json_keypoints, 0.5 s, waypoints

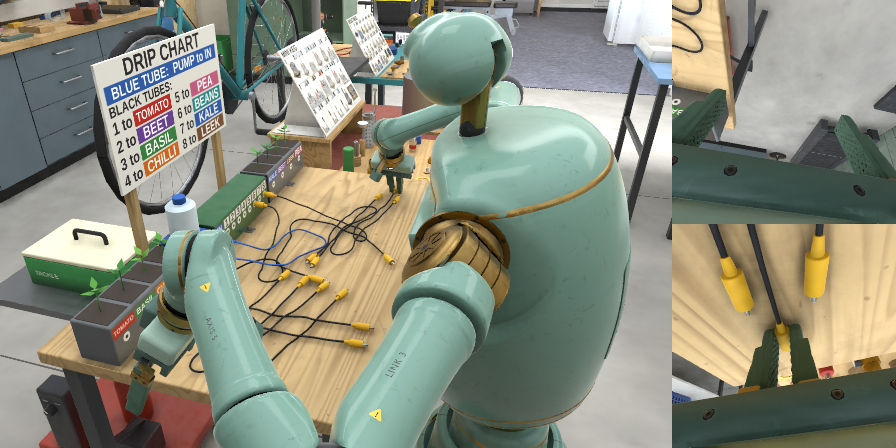R 344 -586 15, -3 -40 -92, 100 -8 1, 13. L 458 360 166, 43 -1 -90, 0 100 -1, 110. Base. Camera 63 799 692, 28 -83 -49, -95 -31 -2
{"right": {"points": [347.1, -537.3, 124.9, 327.4, -584.2, 15.0, 360.0, -586.8, 15.1]}, "left": {"points": [407.2, 360.7, 274.4, 458.7, 424.6, 165.4, 458.1, 294.6, 166.4]}, "base": [0.0, 0.0, 0.000]}

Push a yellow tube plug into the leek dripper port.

{"right": {"points": [355.9, -536.8, 148.6, 345.3, -585.7, 39.1, 365.3, -586.0, 39.1]}, "left": {"points": [407.3, 360.7, 274.3, 458.8, 424.6, 165.3, 458.2, 294.6, 166.3]}}
